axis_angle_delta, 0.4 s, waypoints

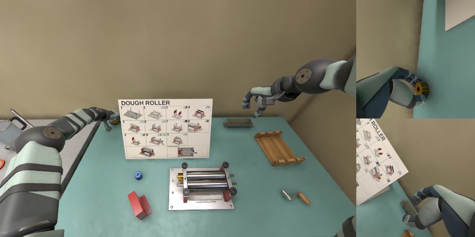R 472 -263 1172, 0 0 -100, 99 17 0, 36, tips 13 15 104, 20 64 105, 5 63 105, -8 34 55. L 701 381 880, 18 30 -94, -85 53 0, 25, tips 13 -20 104, 20 -58 105, 5 -58 106, -8 -34 55. Base. Camera 136 0 1480, 70 -1 -72, -2 -100 0

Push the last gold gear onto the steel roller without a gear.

right position: 0.0 0.0 0.0; gripper: 3.6; thumb: 0.0 0.0 0.0; index: 0.0 0.1 0.0; middle: 0.0 0.0 0.0; ring: 0.0 0.0 0.0
left position: 0.0 0.0 -0.1; gripper: 0.6; thumb: 0.5 -3.7 -1.8; index: -0.3 2.0 -0.7; middle: -0.1 1.7 -0.9; ring: 0.0 0.0 -0.3
base: 0.0 0.0 0.0
